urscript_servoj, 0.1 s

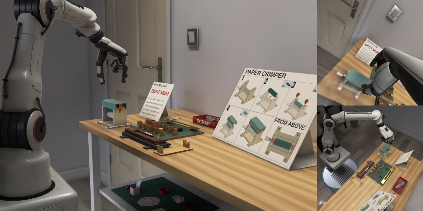R joints -49 14 81 -51 72 37, 545 434 206, 0 0 -100, 100 2 0, 53, tips 21 15 176, 21 117 178, 9 62 105, -14 57 93, -30 56 84. Torso joints 345. Camera -122 -1044 365, 51 84 -17, 85 -52 -1
servoj([-0.8608, 0.2523, 1.4146, -0.8866, 1.2625, 0.6518])
rq_move(156)
set_thumb([0.021, 0.015, 0.176])
set_index([0.021, 0.117, 0.178])
set_middle([0.009, 0.062, 0.105])
set_ring([-0.014, 0.057, 0.093])
set_little([-0.030, 0.056, 0.084])
set_torso([0.345])

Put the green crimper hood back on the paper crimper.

halt
